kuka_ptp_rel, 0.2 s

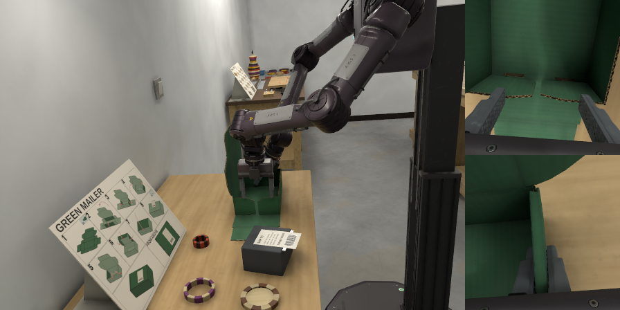R joints 54 28 -113 76 -15 -42 120, 501 -119 28, 52 1 -85, 1 -100 0, 9. L joints 36 22 -53 69 -72 -46 22, 469 117 83, 2 -4 -100, -100 -2 -2, 83. Torso joints 930. Base. Camera 300 1274 639, 19 -92 -33, -98 -16 -11

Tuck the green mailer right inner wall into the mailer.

R: PTP_REL {A1 -0.30, A2 -0.16, A3 -0.13, A4 -0.56, A5 0.40, A6 0.30, A7 -0.19}
R: GRIP(7.1)
L: PTP_REL {A1 0.09, A2 -0.09, A3 0.00, A4 -0.20, A5 -0.01, A6 0.03, A7 -0.07}
L: GRIP(83.7)
